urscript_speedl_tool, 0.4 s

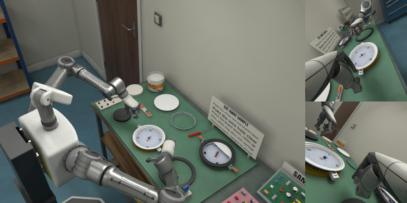R 94 1328 1095, 15 85 51, 23 -53 81, 0, tips 22 47 87, 19 52 135, 7 47 81, -11 44 71. L -125 1299 1322, 2 100 -1, -87 2 50, 7, tips 17 -34 122, 18 -68 124, 7 -47 80, -11 -44 71. Base. Camera 1402, 0 66 75, 100 0 0

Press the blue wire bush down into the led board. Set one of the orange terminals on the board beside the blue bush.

speedl(in_tool([0.066, 0.033, 0.003, 0.19, 0.01, 0.00]), a=5) # right
rq_move(255) # right
set_thumb([0.000, 0.000, 0.000]) # right
set_index([0.000, 0.000, 0.000]) # right
set_middle([0.000, 0.000, 0.000]) # right
set_ring([0.000, 0.000, 0.000]) # right
speedl(in_tool([-0.119, 0.260, 0.003, 0.00, 0.00, 0.00]), a=5) # left
rq_move(238) # left
set_thumb([0.000, 0.000, 0.000]) # left
set_index([0.000, 0.000, 0.000]) # left
set_middle([0.000, 0.000, 0.000]) # left
set_ring([0.000, 0.000, 0.000]) # left
set_base([0.000, 0.000, 0.000])
